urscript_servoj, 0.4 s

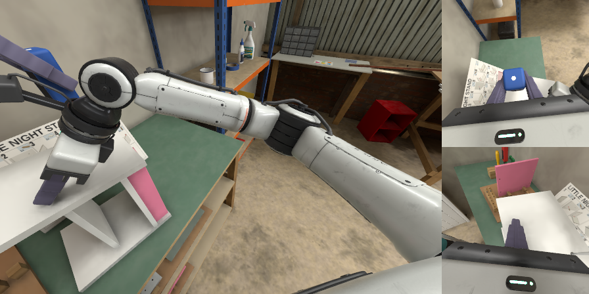R joints 81 -2 -69 86 91 -66 -16, 378 249 317, -11 71 -69, 99 15 1, 0. L joints 96 46 -54 89 91 -96 5, 555 210 458, 44 -36 -82, -64 -77 0, 42. Torso joints 391. Base. Head -15 43. Camera 148 -22 585, 70 -19 -69, -26 -97 0
servoj([1.4157, -0.0290, -1.2033, 1.4961, 1.5810, -1.1449, -0.2719]) # right
rq_move(255) # right
servoj([1.6783, 0.8080, -0.9341, 1.5572, 1.5946, -1.6816, 0.0830]) # left
rq_move(172) # left
set_torso([0.391])
set_base([0.000, 0.000, 0.0000])
set_head([-0.2604, 0.7576])

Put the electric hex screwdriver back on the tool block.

servoj([1.4528, -0.0317, -1.1842, 1.4970, 1.5945, -1.1831, -0.2419]) # right
servoj([1.7229, 0.7786, -0.9259, 1.5213, 1.6014, -1.7216, 0.0842]) # left
rq_move(192) # left
set_base([0.000, 0.000, 0.0003])
